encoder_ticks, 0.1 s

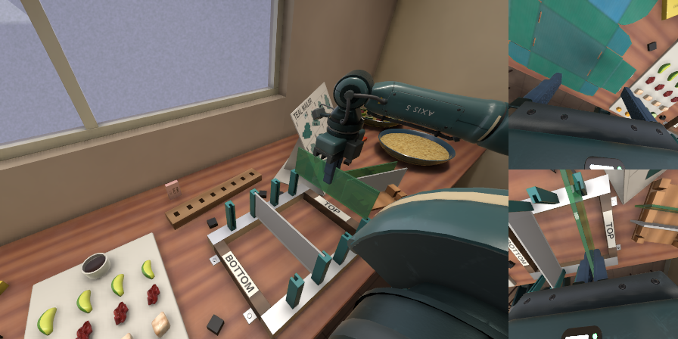R joints 65 98 -57 119 -83 96 22, 314 -444 168, 0 0 -100, 0 -100 0, 4. L joints 108 88 -89 115 -81 107 -134, 340 418 216, 0 0 -100, 30 -95 0, 110. Torso joints 396. Base. Camera 99 -52 490, 65 -48 -59, -60 -80 0
2788,3161,1403,3397,1107,3141,2302,4,3281,3046,1036,3357,1128,3268,527,110,396,0,0,2048

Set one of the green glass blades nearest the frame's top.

2832,3163,1312,3404,1080,3101,2301,0,3280,3047,1036,3358,1127,3267,526,110,397,0,0,2048
